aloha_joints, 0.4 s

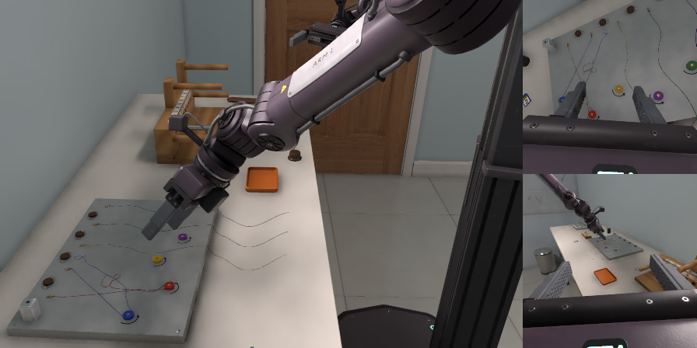R joints 12 76 -76 92 18 63 -143, 327 -233 1039, 25 96 -7, 96 -25 10, 110. L joints -1 58 -49 94 10 -42 -131, 444 377 888, 59 25 -77, -6 -93 -35, 66. Torso joints 945. Base. Camera 113 944 1327, 25 -84 -48, -96 -29 0
[-0.023, 1.011, -0.854, 1.649, 0.170, -0.735, -2.289, 0.60, 0.214, 1.323, -1.323, 1.609, 0.308, 1.095, -2.494, 1.00, 0.945, 0.000, 0.000, 0.000]

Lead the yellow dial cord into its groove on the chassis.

[-0.232, 1.035, -0.926, 1.798, 0.484, -0.780, -2.263, 0.60, 0.214, 1.321, -1.323, 1.607, 0.308, 1.095, -2.495, 1.00, 0.945, 0.000, 0.000, 0.000]
